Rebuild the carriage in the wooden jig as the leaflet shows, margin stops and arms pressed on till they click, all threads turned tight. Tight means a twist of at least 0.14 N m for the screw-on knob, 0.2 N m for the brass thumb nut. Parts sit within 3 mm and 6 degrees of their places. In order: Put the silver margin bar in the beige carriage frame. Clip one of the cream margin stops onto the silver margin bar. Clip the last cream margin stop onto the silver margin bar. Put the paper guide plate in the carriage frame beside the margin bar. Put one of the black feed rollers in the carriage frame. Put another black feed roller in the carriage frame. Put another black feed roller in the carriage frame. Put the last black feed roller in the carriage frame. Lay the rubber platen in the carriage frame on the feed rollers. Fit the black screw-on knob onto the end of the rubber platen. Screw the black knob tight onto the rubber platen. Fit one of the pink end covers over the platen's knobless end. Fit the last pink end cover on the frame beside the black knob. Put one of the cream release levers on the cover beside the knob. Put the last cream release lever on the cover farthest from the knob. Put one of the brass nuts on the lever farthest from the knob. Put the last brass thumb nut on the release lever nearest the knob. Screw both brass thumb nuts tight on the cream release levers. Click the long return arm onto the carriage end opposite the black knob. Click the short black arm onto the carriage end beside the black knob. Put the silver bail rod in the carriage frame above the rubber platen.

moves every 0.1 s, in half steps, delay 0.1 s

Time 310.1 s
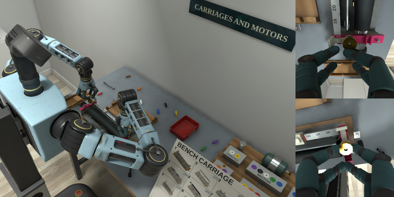C541 R479729451493600494558499419016t518486629i519518631m481505626r481496626e510688382 L423729516494600508428502430006t515506625i519483629m481476631r481524631e358657539

Lt506543505i500485502
Lt507540504i500486502
Rt501538474i499447444 Lt502501501i500495501
Rt501540472i499449445 Lt499483501
Lt498480500
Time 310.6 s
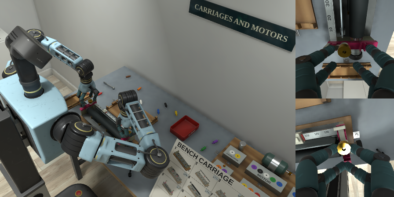C541 R479729450492600495559500419016t518483630i519515630m481505626r481496626e510688382 L424729511494600507427501431054t521545631i519475631m481476631r481525631e359657539

Lt499485499
Lt498484498
Lt498483497
Lt498481497i500499501
Lt498480496
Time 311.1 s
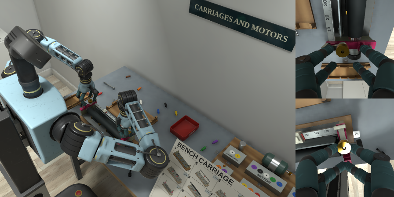C541 R479729449492600495558500419016t520483630i519515630m481505626r481496626e510688383 L423729511494600506427500431047t519535632i519471632m481476631r481525631e359657539

Lt498479496i500503500
Lt499478495i500504499
Lt499476494
Lt499475494
Lt499474493
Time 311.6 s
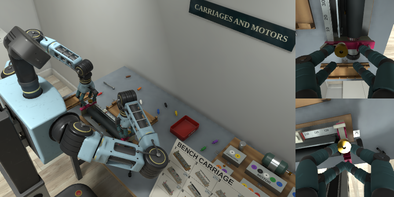C541 R478729449492600495558500419016t520483630i519515630m481505626r481496626e510688383 L422729510493600506427499431043t519532632i519473631m481476631r481525631e359657539

Lt499473493
R505496504 Lt499472492
Lt499471491i500503499
Lt499470490
Lt499469490i500504499
Lt499468489
Lt499467489i500505499
Lt499467488i500506499
Rt498540472i500450446 Lt499466488
Li500507499
Lt499466487
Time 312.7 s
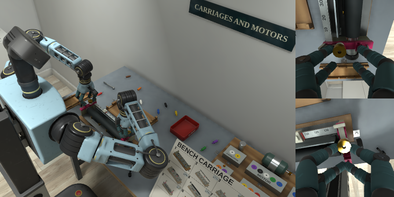C541 R479729449493600495558500418016t519483630i519515630m481505626r481496626e510688383 L422729510493600506427499431042t519530632i519472631m481476631r481525631e359657539

Li500508499
Li500509499
hold
Li500510498
hold
Li500511498
hold
Li500512498
L512498520i500512497
L517496527504498495500
L519496531i500513497
Li500512497
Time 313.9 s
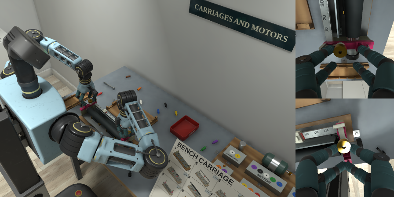C541 R478729449493600495558500418015t518483630i519515630m481505626r481496626e510688383 L423729510493600506427499432042t519532632i519474631m481476631r481525631e359657539

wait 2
Rt501540471i499450447
Li500507498
hold
Lt498478494i500506499m500501500r500499500
L512498523503494497500t499484496i500515495m500515495r500486496
L511498522503486497500t499471491i500535483m500537482r500464483
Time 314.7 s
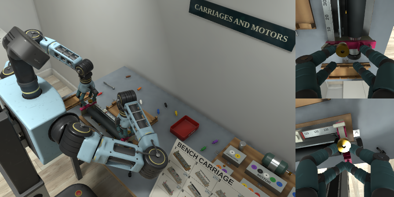C541 R478729449492600495558500418015t520483630i519514630m481505626r481496626e510688383 L423729512494600506427500431042t519537632i519479631m481476631r481524631e359658539

L504498508501452498500t500458480i500546463m500549462r500450462
L495498493501412498500t500499502i500485504m500486504r500513504e497496500
L494498485501378498500i500480505e500498500
L495498483500362497500i500478505m500480506r500519506e498500499
L501500483500356497500t501497501i500488503m500488503e501500498
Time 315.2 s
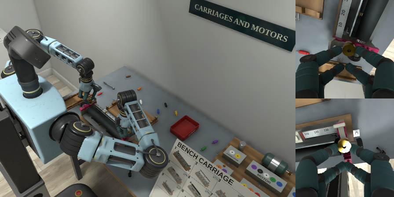C541 R478729449492600494558500418015t519483630i519515630m481505626r481496626e510688383 L423729512493600504460501409026t518526631i519484629m481487628r481513628e359657539

Re503492500 L504500483498356499500t501497500i500493501
L507500482498358499500t501496500i500501500
L509500482498360499500i500503499m500500501r500501500
L514500483498360499500t500500499m500501500r500499500
L516500487498360499500i500502500m500501500r500499500
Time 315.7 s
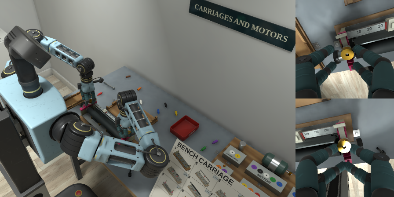C541 R478729449492600494558500418015t519483630i519515630m481505626r481496626e510687383 L424729508494600496557500418033t519522632i519474631m481475631r481524631e359657539

L518500491498358499500
L519500495498358499500i500501500e494498501
L520500498498360499500e497496500
L522500502498360499500e500494500
L521498506498360499500e500498500
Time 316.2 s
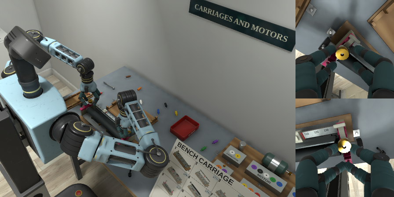C541 R478729449492600494558500418015t519483630i519515630m481505626r481496626e510687383 L428729506502600493600499506032t519524631i519476631m481476631r481524631e359658539

L517500514498362499500e494498501
L511500519498394499500t501502501r500501500
L502502520500438500500i500503500
Rt499541472i500451449 Lt504504501i500502500
L489502517502490501500t505506501i500501500
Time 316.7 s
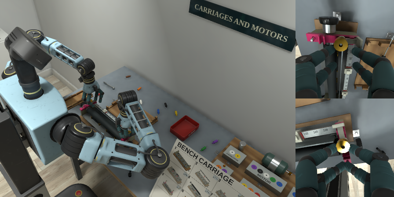C541 R479729449492600495558501419015t519481630i519513630m481505626r481496626e510688383 L433729506508600495563499578028t515520631i519475631m481476631r481524631e359658539

Lt505507501
Lt506508501
Lt506509500
Lt505497501i500510500m500510500r500491500
L485502519503500503500t503496501i500512500m500513500r500488500
L483502517503504503500t503494501i500506500r500488500
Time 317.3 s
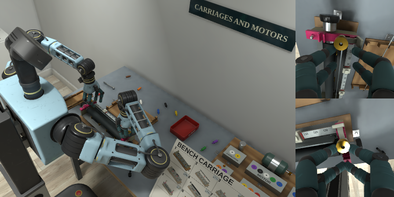C541 R479729449492600495558500418015t518482630i519513630m481505626r481496626e510688383 L434729506509599495561498579024t515519631i519478632m481480631r481521631e359658539

Rt500542471 L483504515502506504500t503493500i500500499r500495500
L484506513502508504500t504495498i500510497m500504498r500497499
L484506513502508504500t504483492i500529488m500520489r500481490
L484506510500510503500t504472484i500546474m500534476r500466477
L487502510502510501500t504465475i500556454m500541461r500458461
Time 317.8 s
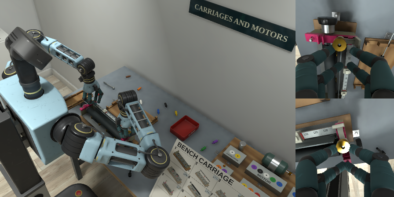C541 R479729449492600495558500418015t518482630i519513630m481505626r481496626e510688383 L432729506508600495565499576016t517510629i519477632m481495628r481507628e359658539

L491502511502514501500t502469476i500557449m500540459r500460459
L489502514503514503500t501469476i500556447m500540457r500459457
L487500516502516501500t500469475i500556444m500540455r500458454
L487500516502516501500t500468475m500540454
L487500516503516500500i500556443r500458453
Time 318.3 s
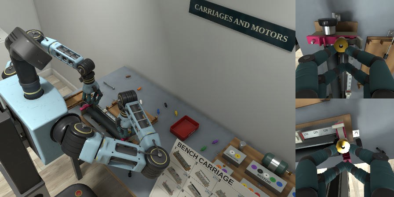C541 R479729449492600495558500418015t518482630i519513630m481505626r481496626e510688383 L432729505508600494570499571012t519508627i519480632m481497627r481506628e359658539

L487500516504516501500
L487500516504516501500
L485500519504516501500t501471476i500554445r500458454
L484504523503514503500t501477483i500551451m500539458r500459458
L484504526503512503500t501479484i500550454m500538461r500461461
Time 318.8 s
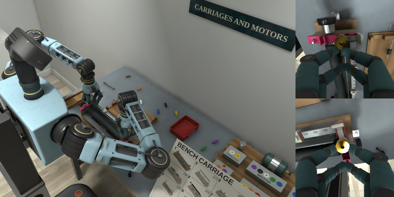C541 R479729449492600495558501418015t518481630i519512629m481505626r481496626e510688384 L433729504508599493577498564001t517502624i519484631m481497627r481506628e359658539

Lt502480486i500549457m500537464r500462464
Lt502481486i500548458m500536465r500462465
Rt501542471i499452451 Lt502481487i500548460m500536467r500463466
L486504527i500547461m500535468r500463467
L497502507498500499500t502482488r500464468
hold
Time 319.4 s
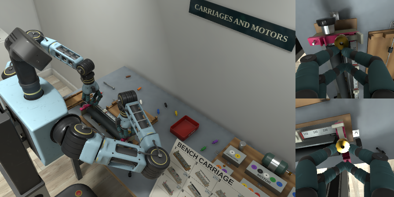C541 R479729449492600495558501419015t519481630i519512630m481505626r481496626e510688384 L432729504508599493578498562001t517502624i519484631m481497627r481506628e359658539

hold
Rt499542470i499452449 Lt501485490i500538467m500537467r500462466
hold
L497502503500500500500
Rm500461457r500539457 L497502503m500536466
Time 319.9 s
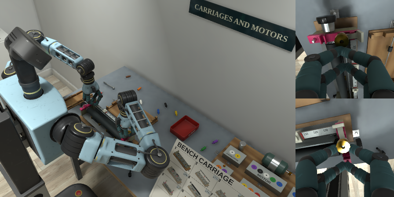C541 R479729449492600495558500418015t518482630i519513630m481505626r481496626e510688383 L433728503509599492578498563000t518498623i519493629m481497627r481506628e359658539

Rm500462457r500538457 Lt500485489i500538465m500535466r500463466
Rt501541471i500451448r500537457 Li500537465r500464466
Rm500463457 L499500502500500500500t500486489m500534466
Rm500464458r500536457 Lt500487489i500536465m500533466r500465466
Rr500535457 Lr500466466
Rm500465458 Lt501488489i500534466m500531467
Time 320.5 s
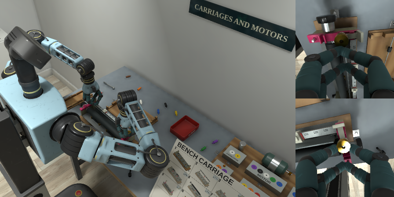C541 R479729449492600494557499418015t519482629i519514630m481505626r481496626e510687383 L433728503509599492577498564000t518500622i519493628m481497627r481506627e360658539

Rm500466459r500534458 Li500533467r500467467
Rr500533459 Lt500488490i500532468m500530468r500468468
Rm500466461r500534460 Lt500491493i500529473m500527473r500472473
Rm500465462r500535461 Lt500505501i500512490m500510490r500489489
Rm500464462r500536462 Lt500524508i500486504m500483504r500515504
Lt500530509i500473507m500471507r500527507
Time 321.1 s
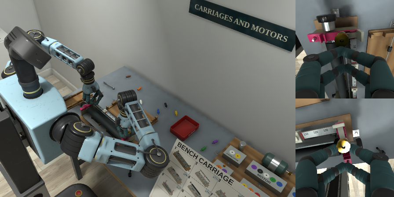C541 R479729449492600494558500418015t519482629i519514630m481505624r481496623e510687383 L433728503509599492577498564000t518503620i519494626m481496623r481506624e360658539

Rm500463462r500537462 Lt500526507
Lt500511503i500478505m500483504r500516504
Rm500462462r500538461 Lt500502502i500493501m500495502r500505501
Rm500463462r500537461 Lt500498501i500501499m500500501r500499500
Rm500461462r500538461 Lt500497501i500504499m500502500
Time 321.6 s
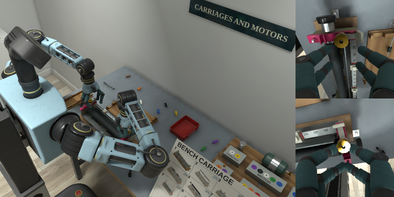C541 R479729449492600494558499418015t519482629i519514630m481505624r481496624e510687383 L433728503509599492577498564045t518530630i519468633m481470631r481530631e360658539

Rm500462462r500537461 Li500504499m500503500r500497500
Rm500461461r500539460 Lt500498501i500503499
Lt500498500m500503500r500498500
Li500502499r500498500
hold
Ri499451448m500460459
Lt500499501i500501500m500501500r500499500
L500500503
Lt500499501i500501500m500501500r500499500
Lt500499500m500501500r500499500
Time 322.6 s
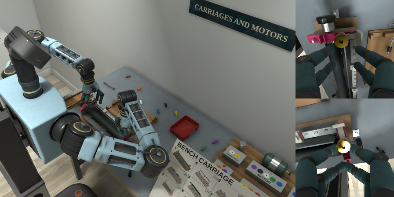C541 R479729449492600494557499418015t519482629i519514630m481505626r481496626e510687383 L433728503509599492577498564036t518526631i519474631m481474631r481526631e360658539

hold
hold
R500500500500500500500
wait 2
L498500499
R498500499500500500500
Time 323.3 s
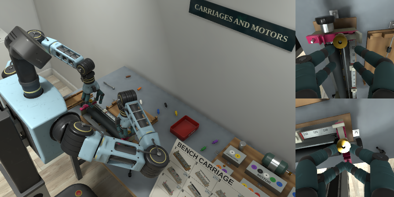C541 R478729449492599494557499418015t519482629i519514630m481505626r481496626e510687383 L433728504509599492577498564034t518525631i519474631m481475631r481526631e360658539

hold
Rm500461459r500538459
Rt500541472m500462458r500538458
Rr500537458
Rm500463459
Rt499541472m500464459r500536458
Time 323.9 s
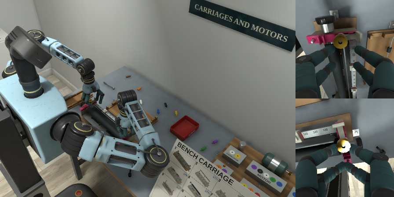C541 R478729449492599493557499418015t519482629i519513630m481505625r481496625e510687383 L433728504509599492577498564034t518525631i519474631m481475631r481525631e360658539

Rr500535458
Rt499536478i500454458m500469467r500531466 Lt500499500i500501500m500501500r500499500
R502498501t500517493i500476487m500487489r500512489 L488504508500504503500
R506496505504498498500t501499500i500501500m500507501r500493501 L475508518502512507500
R506496505504496498500t501497500i500503500m500510502r500491502 L468508518502526507500
R505496504503494497500t501496500i500504500m500511502r500489502 L466508511503540505500t501501500
R502498504500488500500m500507501r500493501 L468508510502556501500
R500498503500482500500i500502500m500502501r500498501 L468510510502568501500
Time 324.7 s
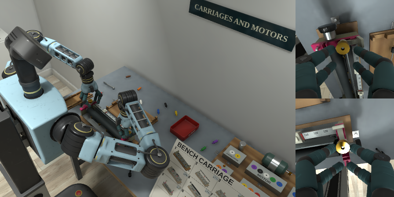C541 R479729449493600495558500419023t519477630i519517630m481513626r481488625e510687383 L430729505505600492585499553033t517525631i519475631m481475631r481525631e357659539

R497498500500476500500m500499500r500501500 L472508513500574500500
R500498497500476500500i500503500m500502501r500497501 L477504512500574500500t502500500
R499500494500478500500t499501500i500503500m500504502r500495502 L484502507500562500500
R501500496500480500500i500503500m500503502r500496502 L489504504500546503500e503496500
R500500497t499500501m500504503r500495503 L493504502500528503500m500499500
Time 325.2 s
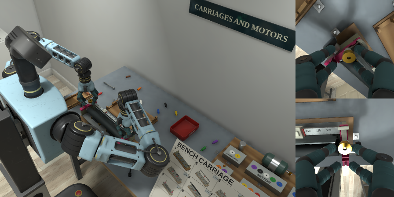C541 R480729450494600494571500430027t519478630i519521630m481517627r481483627e510687383 L424730508501600491600499503033t520525631i519475631m481476631r481525631e353660539

Rt500499501m500505503r500495503
Ri500501500m500505502r500495502
Rt500499501r500496502 Lt499500501
Rm500503501
Rm500501501
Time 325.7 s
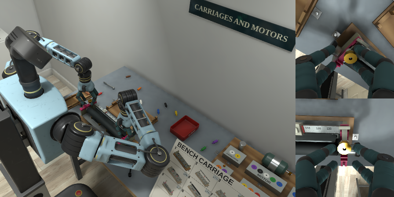C541 R480729449494600493574500433031t519476631i519523631m481524631r481476631e510687383 L424730508500600492600500494033t519524631i519475631m481475631r481525631e354659539

Lt498500501
Lt498500500
R498500499
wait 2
L501496498
L504488498497500500500
R500500500 L508486496t500501501
L512488492t501500500
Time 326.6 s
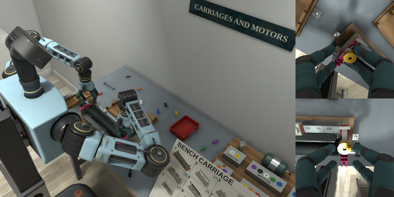C541 R480729449494600493574500433031t519476631i519523631m481524631r481476631e510687383 L424729508500600491600500494033t518525631i519475631m481475631r481525631e354659539

L513494487
R500500497 L511500483
L505504481
L501506483
L499504486
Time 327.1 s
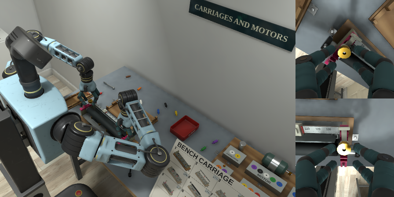C541 R480729449494600493574500433031t519476631i519523631m481524631r481476631e510687383 L427729505499600491600500494033t519524631i519475631m481475631r481525631e358659539

L498502490
hold
L498500496
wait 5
L500498497
hold
hold
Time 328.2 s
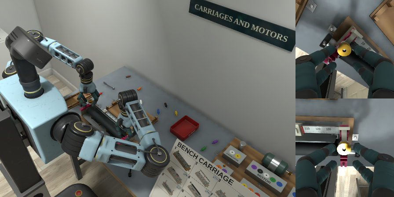C541 R480729449494600493574500433031t519476631i519523631m481524631r481476631e510687383 L426729504500600491600500494033t519524631i519475631m481475631r481525631e358659539

hold
R496500499t500507500i500495501m500494500r500506500 L496500499500502500500t500494500i500506500m500506500r500493500
R496498499500502500500t500513500i500489501m500488500r500512500 L496500499500504500500t500488500i500512500m500512500r500487500
R496498499500504500500i500489501m500488500r500512500 Lt500488500i500512500m500512500
Rt500500499i500498500m500495500r500505500 L497500497500504500500t500495498i500508497m500508497r500492497
R498500499500504500500t500504498i500495498 L497500497500504500500t500480489i500531482m500528484r500472483
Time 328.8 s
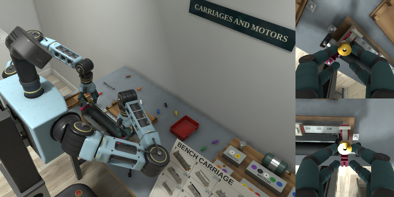C541 R480729450494600493573500432020t519483633i519519632m481515631r481485631e510687383 L426729504499600491600500492020t519518632i519481632m481484631r481515631e358659539

R498500499500506500500t500521490i500472486m500478488r500522488 L497502497500506500500t500466476i500548460m500542463r500457462
R497500500500510500500t500535481i500455468m500460470r500540470 L496500499500510500500t500461470i500552448m500542456r500458455
R497500500500514500500t500544467i500446445m500454449r500546450 L496498499500512500500m500539459r500461458
R497498500501518498500i500446444m500459454r500541454 L496498499500518500500t500461472i500552447m500539459r500461458
R497498500501520498500t500542468r500541455 L496498499500520500500
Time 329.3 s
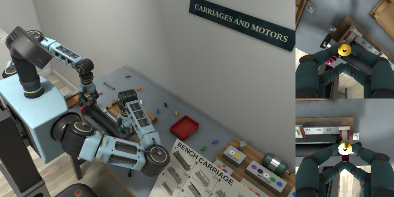C541 R479729450493600494569500427016t519485631i519517631m481504627r481495627e510687383 L426729504499600490599500486016t519516629i519483631m481495626r481504626e358659539

R497498500501522498500 L493498499500524500500
R497498500500524500500i500446443 L494498501501522498500
L494498501501516498500
hold
hold
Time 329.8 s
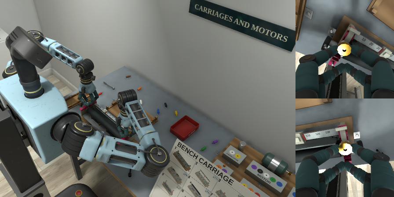C541 R479729450493600495559500419016t518485631i519517631m481504627r481495627e510688383 L425729504497600491596500473016t520516629i519483631m481495626r481504626e358659539

hold
L498500499500500500500
hold
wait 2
L498500499500500500500
hold
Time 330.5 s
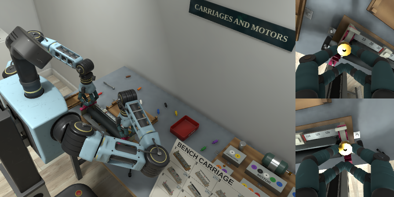C541 R479729450493600495558500419016t517485631i519517631m481504627r481495627e510688383 L425729504497600491596500473016t520516629i519483631m481495626r481504626e358659539

Rr500540455 Lm500538459r500462458
Rm500461454r500539455 Lt498461472i500552446
Rt502540470i500447446m500462457r500538457 Lt498463474i500551449m500536461r500464460
Rt501522489i500466481m500479483r500521483 L498498499t499480491i500532482m500520485r500480485
R498496496500498500500t500499500i500501500m500504500r500496500 Lt501500500i500499500m500496500r500504500
R498496496500496500500t499498500i500502500m500506500r500493500 L497498500501498498500t501502500i500498500m500494500r500507500
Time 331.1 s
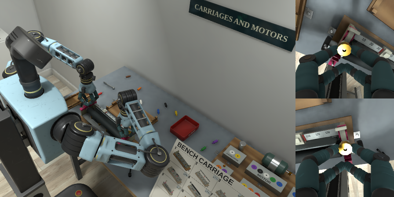C541 R479729450493600495558500419017t518485631i519518632m481504627r481495627e510688383 L425729504497600491597501474017t520516629i519483631m481495626r481504626e359659539

R498496496500494500500t500496500i500504500m500508501r500492501 L498498499501496498500t500504500i500496500m500492501r500508501
R500488497500494500500t500493500i500507500m500515503r500486503 L498486499t499507500i500494500m500486503r500515503
R501474498t501492499i500507499m500515503r500486503 L500470500t499508501i500494500m500486504r500515504
R508462496501516498500t501496500i500503499m500512503r500488503e508470499 L504448511500508500500t499505501i500497500m500488504r500513504
R518458491498544496500t501500500i500500499m500507502r500493502e510462490 L509432528500526497500t499501501i500499500m500492503
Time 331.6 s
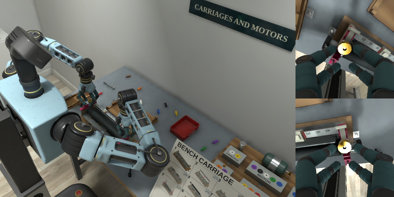C541 R479728450493600494561499421032t518476631i519525632m481518629r481482629e510687383 L425728504498600491597500476031t520524630i519476631m481482628r481518628e358659539

R528468484498570493500 L516446557501550496500
R536480481498584493500i500499500 L528480587501572493500
R540494479498592493500 L536516609502588491500
R540500479497594495500 L538538615503596493500
R539504477497596495500 L536544611505600491500
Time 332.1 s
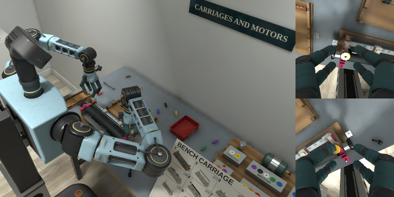C541 R485722447495600496520497402032t519476631i519525631m481525631r481475631e512681378 L430720517498600492582497443033t519525631i519475631m481474631r481526631e357657539

R536504478497596495500 L532546606505602491500e532516502
R535504479498596493500m500499500r500501500 L531544602503602493500m500501500r500499500
R535504479498596493500 L531544602505602494500
R535508479498596493500 L534544605505602494500
R536508481499596494500 L534546607506602492500
